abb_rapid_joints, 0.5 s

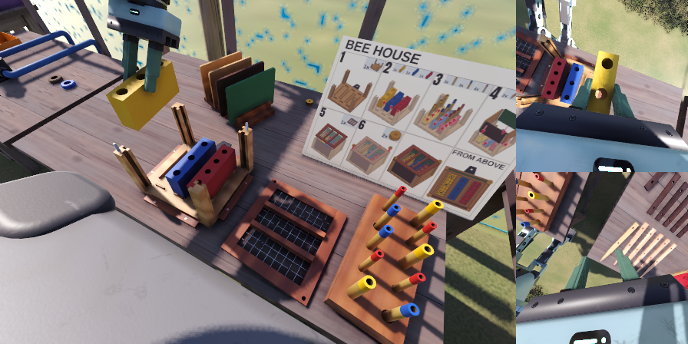R joints 152 65 -97 105 -70 108 -2, 440 -368 302, 0 0 -100, 70 -72 0, 48. L joints 160 51 -136 83 129 -115 29, 430 420 252, -57 -1 -82, -11 99 7, 36. Torso joints 384. Base. Head 29 51. Camera 189 36 480, 55 30 -78, 48 -88 0
T_ROB_R: MoveAbsJ [152.2,65.4,-97.4,105.4,-69.8,108.3,-1.7], vmax, fine, tool0;
T_ROB_R: g_MoveTo 48.3;
T_ROB_L: MoveAbsJ [160.2,51.2,-135.9,82.6,128.6,-115.3,29.4], vmax, fine, tool0;
T_ROB_L: g_MoveTo 35.6;
Set_torso [384.3];
Set_base [0.0,0.0,0.0];
Set_head [28.7,51.5];

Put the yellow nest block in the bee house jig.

T_ROB_R: MoveAbsJ [152.4,65.4,-97.3,105.3,-69.7,108.5,-1.7], vmax, fine, tool0;
T_ROB_L: MoveAbsJ [147.5,54.2,-129.5,90.8,120.3,-106.9,30.8], vmax, fine, tool0;
T_ROB_L: g_MoveTo 26.1;
Set_torso [382.7];
Set_base [0.1,0.0,0.0];
